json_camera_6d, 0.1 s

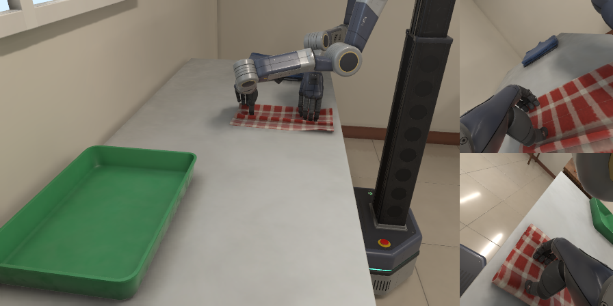R 289 -137 1349, 3 80 60, -19 59 -78, 47, tips 15 15 124, 21 77 126, 4 78 126, -13 79 121, -28 80 109. L 75 -159 1384, 6 74 67, -2 67 -74, 47, tips 15 -16 124, 21 -77 126, 4 -78 125, -13 -78 122, -28 -80 109. Base. Camera 531, 0 -88 -47
{"right": {"position": [0.289, -0.137, 1.349], "rotation": [0.981, 0.090, -0.174, -0.193, 0.595, -0.780], "gripper": 0.047, "thumb": [0.015, 0.015, 0.124], "index": [0.021, 0.077, 0.126], "middle": [0.004, 0.078, 0.126], "ring": [-0.013, 0.079, 0.121], "little": [-0.028, 0.080, 0.109]}, "left": {"position": [0.075, -0.159, 1.384], "rotation": [0.998, -0.029, -0.054, -0.021, 0.673, -0.739], "gripper": 0.047, "thumb": [0.015, -0.016, 0.124], "index": [0.021, -0.077, 0.126], "middle": [0.004, -0.078, 0.125], "ring": [-0.013, -0.078, 0.122], "little": [-0.028, -0.080, 0.109]}, "base": [0.000, 0.000, 0.000]}

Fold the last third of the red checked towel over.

{"right": {"position": [0.289, -0.136, 1.350], "rotation": [0.981, 0.087, -0.175, -0.193, 0.571, -0.798], "gripper": 0.048, "thumb": [0.015, 0.015, 0.124], "index": [0.022, 0.079, 0.126], "middle": [0.004, 0.078, 0.125], "ring": [-0.013, 0.079, 0.121], "little": [-0.028, 0.081, 0.109]}, "left": {"position": [0.075, -0.158, 1.384], "rotation": [0.998, -0.028, -0.052, -0.022, 0.644, -0.765], "gripper": 0.048, "thumb": [0.015, -0.015, 0.124], "index": [0.021, -0.077, 0.126], "middle": [0.004, -0.078, 0.125], "ring": [-0.013, -0.079, 0.122], "little": [-0.028, -0.080, 0.109]}, "base": [0.000, 0.000, 0.000]}
